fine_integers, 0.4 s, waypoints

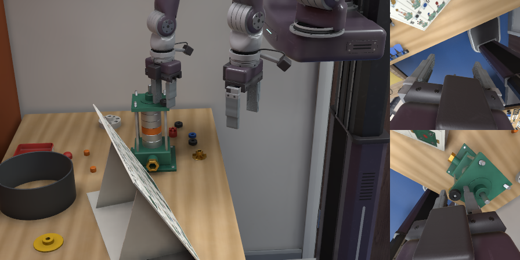R 430 4 216, 0 0 -100, 71 -71 0, 42. L 260 333 314, 0 0 -100, -57 -82 0, 94. Base. Camera 466 1516 855, -7 -90 -44, -100 8 -1
43036,358,21580,-28988,-12021,-59,4155,25972,33329,31423,-29996,9334,-23,9400,0,0,0

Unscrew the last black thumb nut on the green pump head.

42984,373,21620,-28993,-12022,-53,2,25940,33309,31431,-30000,9334,-13,9400,12,-4,0
